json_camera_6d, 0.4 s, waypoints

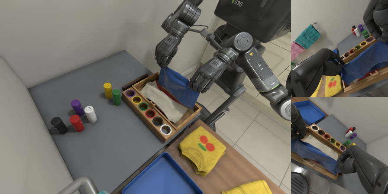R 96 -147 694, -2 59 80, -77 51 -39, 0, tips 14 48 121, 17 58 125, 4 55 125, -13 51 122, -28 53 109. L 204 -44 623, -31 70 64, 71 -28 65, 0, tips 17 -51 120, 26 -57 126, 3 -54 124, -13 -50 122, -27 -53 110. Base. Camera 608, 8 -62 -78
{"right": {"position": [0.096, -0.147, 0.694], "rotation": [0.644, 0.622, -0.447, -0.765, 0.511, -0.392], "gripper": 0.000, "thumb": [0.014, 0.048, 0.121], "index": [0.017, 0.058, 0.125], "middle": [0.004, 0.055, 0.125], "ring": [-0.013, 0.051, 0.122], "little": [-0.028, 0.053, 0.109]}, "left": {"position": [0.204, -0.044, 0.623], "rotation": [-0.633, -0.654, 0.413, 0.710, -0.278, 0.647], "gripper": 0.000, "thumb": [0.017, -0.051, 0.120], "index": [0.026, -0.057, 0.126], "middle": [0.003, -0.054, 0.124], "ring": [-0.013, -0.050, 0.122], "little": [-0.027, -0.053, 0.110]}, "base": [0.000, 0.000, 0.000]}

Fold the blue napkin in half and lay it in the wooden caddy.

{"right": {"position": [0.094, -0.142, 0.698], "rotation": [0.644, 0.622, -0.445, -0.765, 0.506, -0.399], "gripper": 0.000, "thumb": [0.019, 0.069, 0.110], "index": [0.019, 0.039, 0.117], "middle": [0.004, 0.047, 0.121], "ring": [-0.013, 0.051, 0.122], "little": [-0.028, 0.053, 0.109]}, "left": {"position": [0.201, -0.039, 0.626], "rotation": [-0.633, -0.655, 0.412, 0.707, -0.272, 0.653], "gripper": 0.000, "thumb": [0.019, -0.071, 0.109], "index": [0.020, -0.039, 0.118], "middle": [0.004, -0.047, 0.121], "ring": [-0.013, -0.050, 0.122], "little": [-0.027, -0.052, 0.110]}, "base": [0.000, 0.000, 0.000]}
